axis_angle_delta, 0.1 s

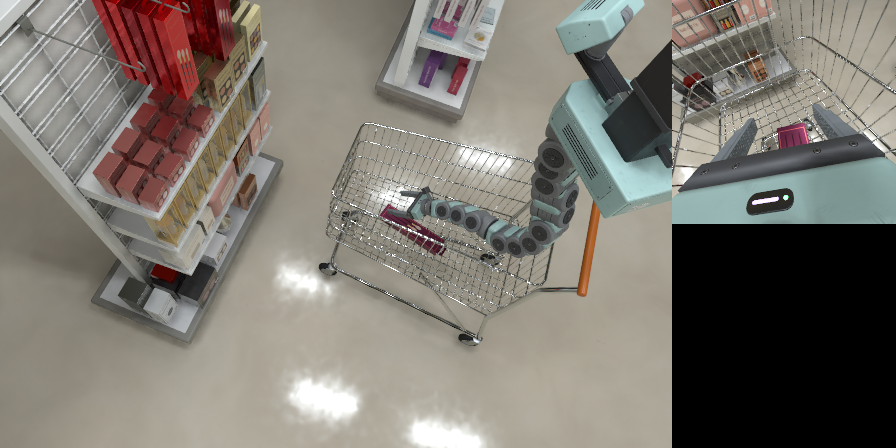R 384 238 649, 60 48 -64, 62 -79 -1, 95. Base. Camera -389 895 2433, 38 -19 -91, -29 -95 8

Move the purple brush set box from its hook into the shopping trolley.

position: 2.2 2.1 4.5; rotation: 0.72 -0.70 0.00 4.5
base: 0.0 0.0 0.0
